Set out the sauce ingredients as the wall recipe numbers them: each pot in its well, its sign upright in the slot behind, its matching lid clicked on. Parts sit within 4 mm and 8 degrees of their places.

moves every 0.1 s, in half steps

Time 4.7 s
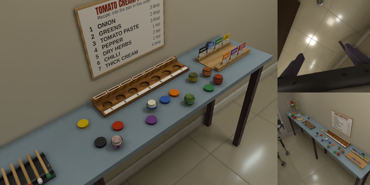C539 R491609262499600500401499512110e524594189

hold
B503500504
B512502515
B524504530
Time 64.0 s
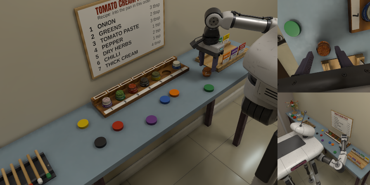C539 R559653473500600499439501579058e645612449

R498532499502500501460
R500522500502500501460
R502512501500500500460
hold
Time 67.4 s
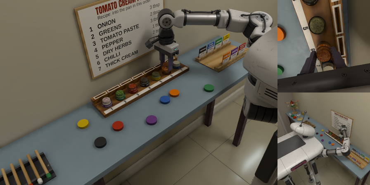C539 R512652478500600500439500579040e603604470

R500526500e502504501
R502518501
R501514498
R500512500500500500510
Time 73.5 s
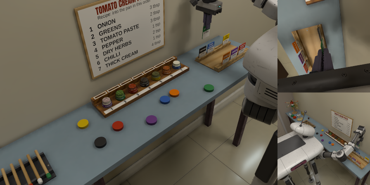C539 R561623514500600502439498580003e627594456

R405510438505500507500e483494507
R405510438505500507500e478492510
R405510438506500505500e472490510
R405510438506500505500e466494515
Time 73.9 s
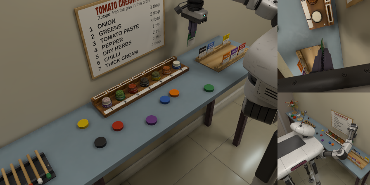C539 R544625502496600505440494580003e622592458

R407510439506500505500e456512528
R407510439506500505500e451514531
R405510438506500505500e446502525
R405510438506500505500
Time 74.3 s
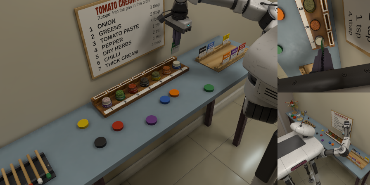C539 R522627487493599510440488579003e612593463

R407510439506498505500e431512527
R407510439505498504500
R405510438503500505500
R405510438506500505500
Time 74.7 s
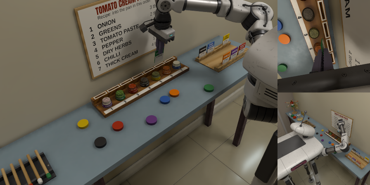C539 R502629474490599513440483578003e597593467

R405510438506500505500e412512515
R405510438506500505500e404514512
R405510438505500504500e408504502
R407508439506500505500e409490489
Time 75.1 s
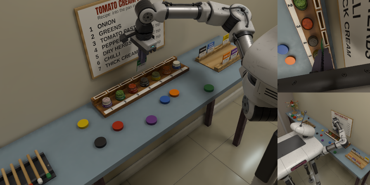C539 R485631463487598517441479578003e577594469

R407510439e408490483
R407512439505500504500e403508483
R410514442e401526485
R422518447
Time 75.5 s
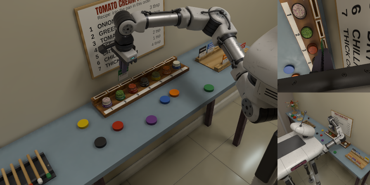C539 R465633450485597520441475577003e557596465

R445518462
R467518477
R485512492
hold
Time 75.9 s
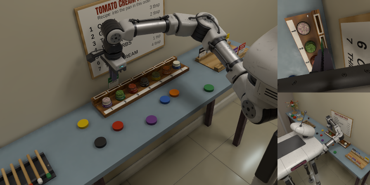C539 R455637443484597520442474577003e548598463

hold
hold
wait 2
R499510502
R497520503
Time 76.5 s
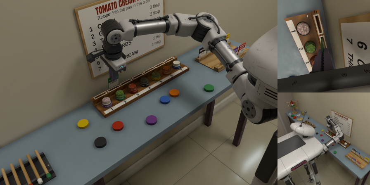C539 R455637443484597520442474577003e548598463

R496524505
R496518505
R495512506
R495510506
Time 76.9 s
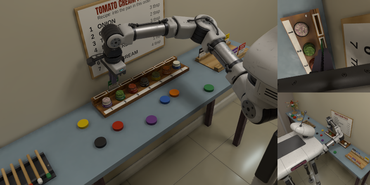C539 R454642444484597520442474577003e547600464

R495512506
R496514505
R497510503
hold
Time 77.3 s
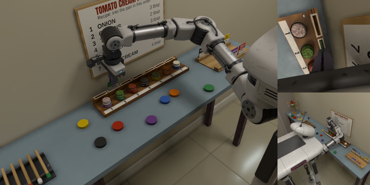C539 R453644445484597520442474577003e547602464

hold
R502500501500500500524
hold
hold
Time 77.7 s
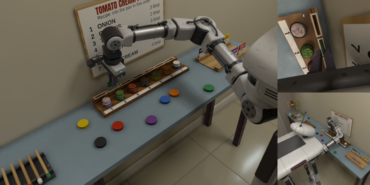C539 R453644445484597520442474577017e547602464

hold
hold
hold
R500496500
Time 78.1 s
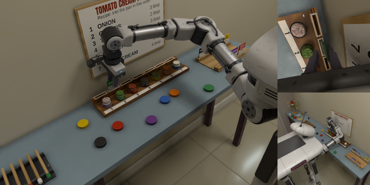C539 R453644445484597520442474577027e547602464

R501480496
R508464494e507478495
R530464505e529478504
R554472521499500499500e553484515
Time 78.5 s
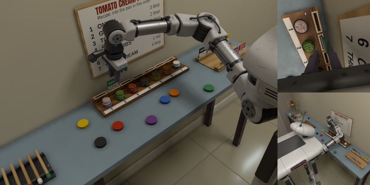C539 R457638446484597520442474577027e549599464

R580486533496500496500e578498526
R597492541493500496500e595506531
R606500546493500496500e605510529
R608502547494500495500
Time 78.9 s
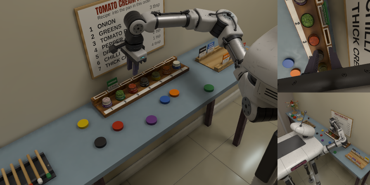C539 R477637454486598516441479578027e568599470

R609502546494500495500
R609502546494500495500
R609502546494500495500e604520503
R609504546495500493500e606514495
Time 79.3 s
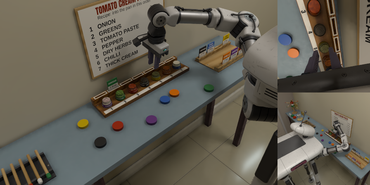C539 R497637463489599513440483578027e590603472

R609504546494500495500e609492479
R608502544492498493500e606494474
R609500546492500493500e596508473
R608502547492500493500e594504466
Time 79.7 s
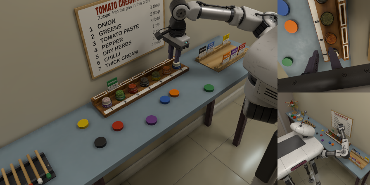C539 R523638474493599507439490579027e612604468

R608504547494500495500e593490454
R608502544494500495500e584498456
R608502544494500495500e573510460
R608502544492500493500e571494450
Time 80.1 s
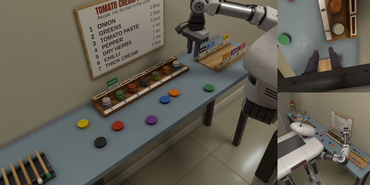C539 R545638483496600503439496579027e630605459

R608502544494500495500e563492449
R606500546494500495500e554502457
R608502547494500495500e547496456
R609502546495500493500e540480452
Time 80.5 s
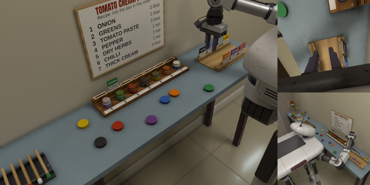C539 R568639493500600498439501579027e642604449

R608502544497500495500e536492460
R606502546495500496500e529504470
R608504547495500496500
R606502546495500496500e518492473
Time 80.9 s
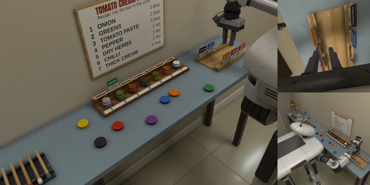C539 R591639503502600495439505579027e649604442

R600506543e514482472
R593508539500500497500e513492479
R567516530e511506491
R539518519
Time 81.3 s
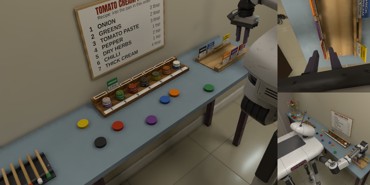C539 R607641510503600494439506579027e652602437

R515512508
R504504501
hold
hold
R500520500
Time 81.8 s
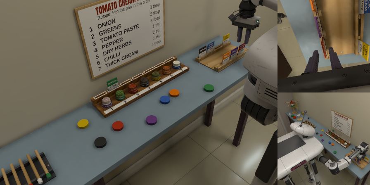C539 R609642510504600495439506579027e652603437

R502538501500502500473
R502534501
R500516500
hold
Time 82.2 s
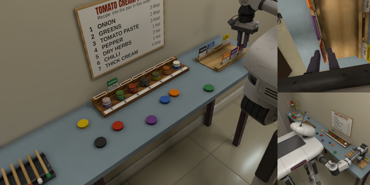C539 R609648510504600495439506579013e653606437

hold
hold
hold
hold
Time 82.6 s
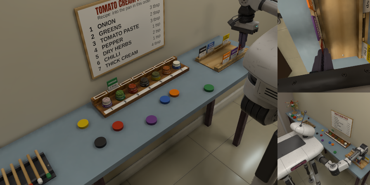C539 R609648510504600495439506579003e653607437

R500490500500500500508
R499480502
R499470502
R499462502e490476499
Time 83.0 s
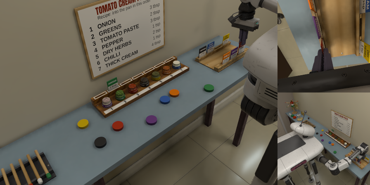C539 R609644511504600495439506579003e653605437

R497442500502500501500
R493424499
R483420495503500503500
R470428489503500503500e483462498
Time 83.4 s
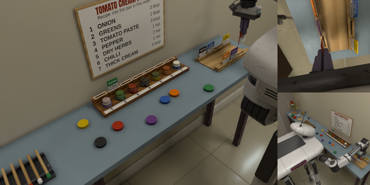C539 R606629510502600497439504579003e650599437

R453446480504500501500e486474501
R437464474504500501500e489490506
R421484468505500504500e491498511
R410498463503500505500e489494509
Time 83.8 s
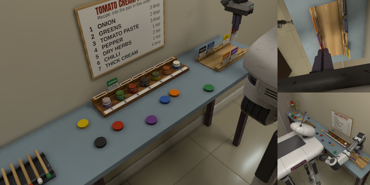C539 R592622504500600500439500579003e647595438

R401506461505500504500e487504518
R397510460506500505500
R395510458506500505500
R398510458505500507500
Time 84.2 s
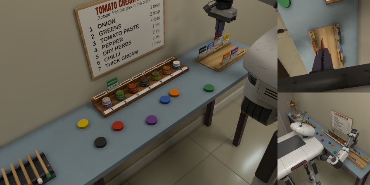C539 R571624495497600504439495579003e643595443

R397510460505500507500e468504536
R397510460506500505500e462512544
R395510458506500505500
R398510458506500505500
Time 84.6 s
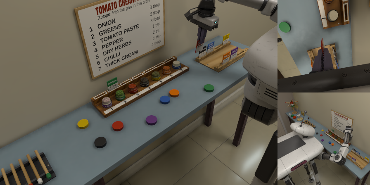C539 R549626487494600508440490579003e635596451

R398510458506500505500
R398510458506500505500
R397510460506500505500e432502544
R397510460506500505500e426506544
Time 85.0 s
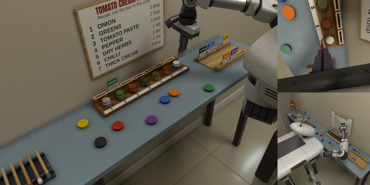C539 R528628478491599512440485579003e622593458

R397510460506500505500e421494535
R398510458506500505500e416500532
R395508458506500505500e407510536
R397512460505500507500
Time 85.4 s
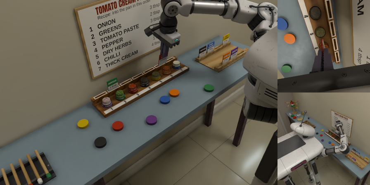C539 R509630470488598516441480578003e604594466

R398508458506498505500
R398508458506498505500e396512518
R395510458505500504500e392516514
R398514458502500504500e397506502
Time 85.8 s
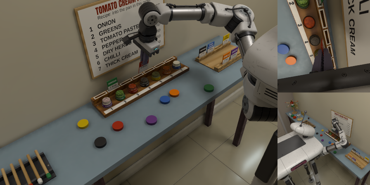C539 R484633460485597519441476577003e583595469

R405512459503500503500
R416516466
R439520475
R465518485
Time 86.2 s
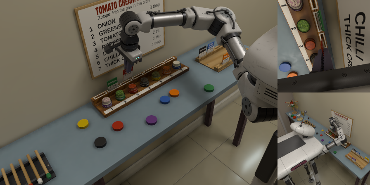C539 R469636454484597520441474577003e565595468

R487510494
R496504499
hold
hold
R500512503
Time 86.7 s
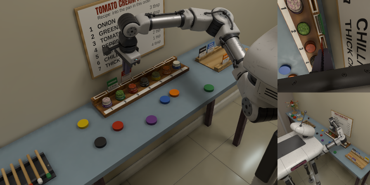C539 R468637453484597520441474577003e563596468

R499522504
R496524505
R496518505
R495512506
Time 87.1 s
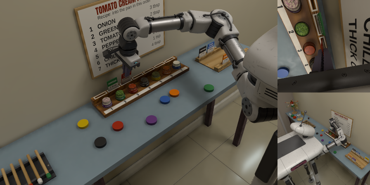C539 R467641454484597520441474577003e563598468

R495510506e500500500
R495512506e498500499
R498512506
R499508504
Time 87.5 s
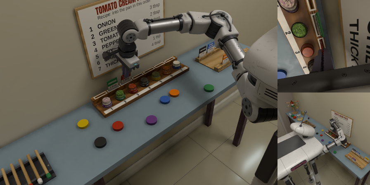C539 R467644456484597520441474577003e563599468

R499502502
hold
hold
R500500500500500500524
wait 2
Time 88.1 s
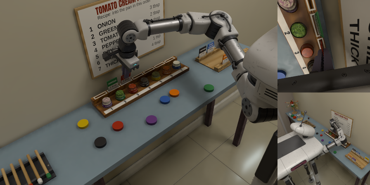C539 R466644456484597520441474577003e563599469

hold
hold
hold
R500498500
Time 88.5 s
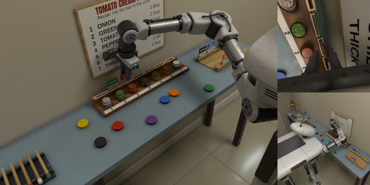C539 R466644456484597520441474577027e563599469

R503482497
R510464495
R526462507498500499500
R544474523497500497500
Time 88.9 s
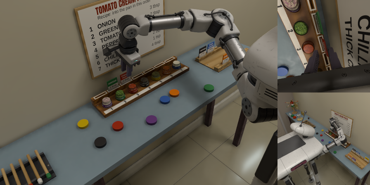C539 R469639456484597520441474577027e565597468

R565488538494500495500e564500512
R582494549492500493500e582504513
R593500552491500495500e589512511
R594504554492500493500e588518509
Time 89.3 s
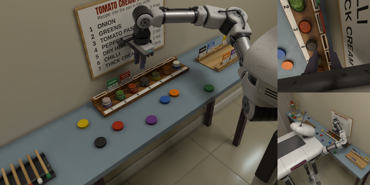C539 R485637465487598515440480578027e580598471

R594504554492500493500e582516503
R594502554491500492500
R594502554491500492500
R593504555491500492500
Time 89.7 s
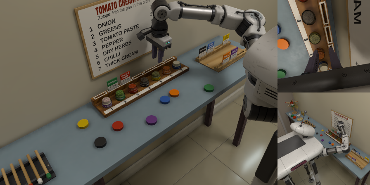C539 R504638476492599509440488579027e597602471

R591504554491500492500e567516490
R593504552491500492500e564514487
R594502554491502492500e565494477
R594502554491500492500e563480471
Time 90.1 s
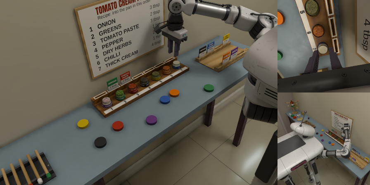C539 R524638488497600503439496579027e611605468

R594502554491500492500e555488474
R593504552492500493500e546504482
R591504554492500493500e543506482
R591504554494500495500e538484475
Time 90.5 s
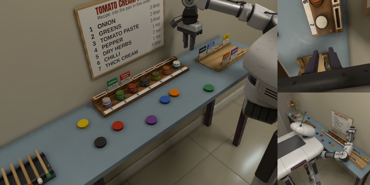C539 R543639499501600497439504579027e622604463

R585506551495500496500e534482474
R577510546498500496500e530496481
R553516531e521510492
R529516518e514510496
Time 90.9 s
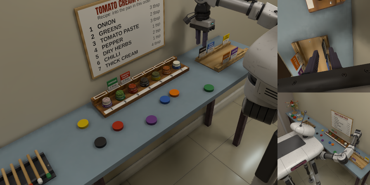C539 R559641508504600494439507579027e628603459

R512510508500500500500
R503504503
hold
hold
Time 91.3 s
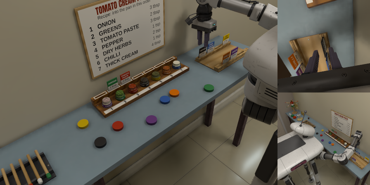C539 R560642509504600494439507579027e629604459

R500520500
R500538500500500500473
R500536500
R500516500
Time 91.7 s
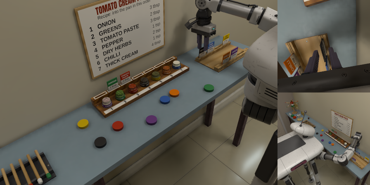C539 R560648509504600494439507579027e630607460

R500504500
hold
hold
hold
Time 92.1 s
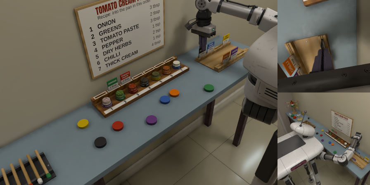C539 R560648509504600494439507579003e630607460

hold
R500490500500500500508
R499480502
R499470502
R496464499e490476496
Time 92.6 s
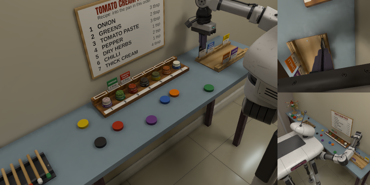C539 R560645509504600494439507579003e629606460

R480458490502500501500
R460456478506500502500
R434464463507500504500
R413476450508500507500e472478507
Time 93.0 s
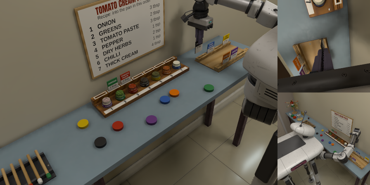C539 R552636505502600498439503579003e626601460

R401488442509500508500
R400492441510500509500
R399494443510500509500e458484514
R399494443510500509500e451480513
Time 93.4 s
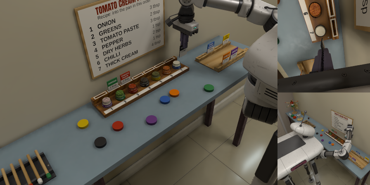C539 R531634493496600505439494579003e618597462

R397494441511500509500e447484515
R399496443511500509500e436508527
R399494443511500509500e429508526
R399494443511500509500e426496517
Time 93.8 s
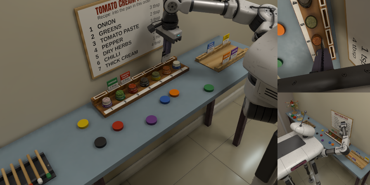C539 R510633481490599512440484579003e604596467

R399494443511500509500e419498516
R400496441509500508500e412510518
R404506445508500507500
R416516450506500505500
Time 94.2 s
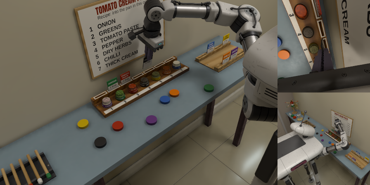C539 R489633468485597519441476577003e586596470

R443524465
R471526482
R491518495
R498506499
